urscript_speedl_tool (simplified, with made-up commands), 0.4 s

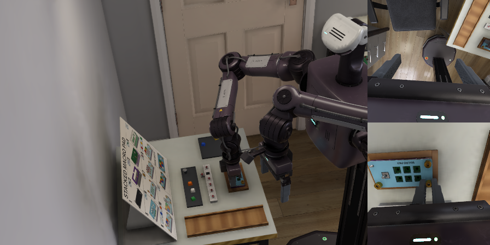R 52 1493 1380, 0 100 0, 15 0 -99, 11. L 154 1090 991, 0 100 0, -33 0 94, 110. Base. Camera 1532, -6 65 76, 100 9 0

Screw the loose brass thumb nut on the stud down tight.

right: speedl(in_tool([0.000, 0.000, -0.001, 0.00, 0.00, -0.01]), a=5)
right: rq_move(195)
left: speedl(in_tool([0.000, 0.000, 0.000, 0.00, 0.00, 0.00]), a=5)
left: rq_move(0)
set_base([0.000, 0.000, 0.000])
